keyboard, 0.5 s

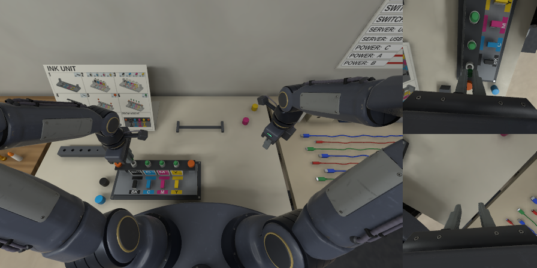R 245 573 334, 0 100 0, 73 0 69, 35. L -257 605 285, 0 100 0, 0 0 -100, 9. Base. Head 0 57. Camera 1546, 0 84 54, 100 0 0

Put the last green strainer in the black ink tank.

L> f1 x9
